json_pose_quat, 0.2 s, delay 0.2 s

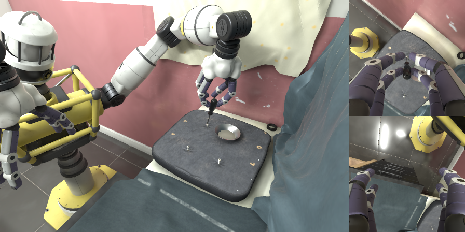R 479 -83 218, 0 0 -100, -58 81 0, 202, tips 29 -117 235, 29 116 235, -29 116 235, -29 -116 235. L 638 593 233, -25 14 -96, 56 83 -2, 11, tips 29 19 235, 29 -18 235, -29 -22 235, -29 24 235. Camera 1106 -32 672, -62 53 -58, 65 76 0
{"right": {"position": [0.479, -0.083, 0.218], "rotation": [0.000, 0.306, -0.952, 0.000], "gripper": 0.202, "thumb": [0.029, -0.117, 0.235], "index": [0.029, 0.116, 0.235], "middle": [-0.029, 0.116, 0.235], "ring": [-0.029, -0.116, 0.235]}, "left": {"position": [0.638, 0.593, 0.233], "rotation": [0.139, -0.291, -0.946, -0.030], "gripper": 0.011, "thumb": [0.029, 0.019, 0.235], "index": [0.029, -0.018, 0.235], "middle": [-0.029, -0.022, 0.235], "ring": [-0.029, 0.024, 0.235]}}

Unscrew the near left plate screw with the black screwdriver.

{"left": {"position": [0.655, 0.605, 0.231], "rotation": [0.139, -0.617, -0.774, 0.006], "gripper": 0.012, "thumb": [0.029, 0.019, 0.234], "middle": [-0.029, 0.026, 0.209], "ring": [-0.029, -0.026, 0.209]}}
